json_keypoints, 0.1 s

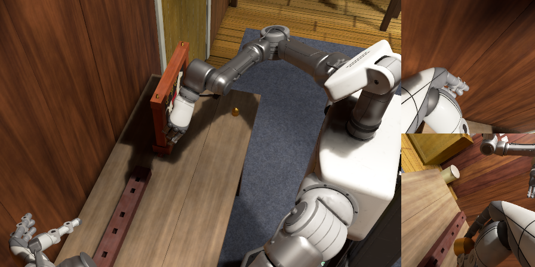R 574 -38 258, 44 16 -89, -25 97 6, 14, tips 15 29 134, 18 70 135, 7 49 68, -12 47 60. L 619 436 487, 12 -91 -40, -92 -25 29, 104, tips 9 10 133, 25 -112 135, 7 -113 135, -11 -113 131. Base. Camera 155 692 1305, 25 -58 -78, -92 -39 0
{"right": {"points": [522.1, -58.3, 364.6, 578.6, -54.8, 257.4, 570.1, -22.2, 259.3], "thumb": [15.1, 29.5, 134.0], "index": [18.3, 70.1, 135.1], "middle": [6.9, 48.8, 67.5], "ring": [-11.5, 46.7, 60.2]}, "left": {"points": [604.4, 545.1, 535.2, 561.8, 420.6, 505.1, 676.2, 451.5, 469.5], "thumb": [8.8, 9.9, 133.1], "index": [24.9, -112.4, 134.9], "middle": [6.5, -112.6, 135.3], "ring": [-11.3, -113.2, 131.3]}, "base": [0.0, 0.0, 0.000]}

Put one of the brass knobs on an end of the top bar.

{"right": {"points": [544.6, -78.7, 393.4, 601.3, -78.1, 287.1, 599.5, -58.2, 288.2], "thumb": [19.1, 54.5, 126.0], "index": [20.7, 46.7, 126.7], "middle": [6.9, 48.4, 67.8], "ring": [-11.0, 46.1, 60.6]}, "left": {"points": [604.3, 545.1, 535.3, 561.8, 420.6, 505.1, 676.1, 451.6, 469.5], "index": [24.9, -112.5, 134.8], "middle": [6.5, -112.5, 135.3]}}
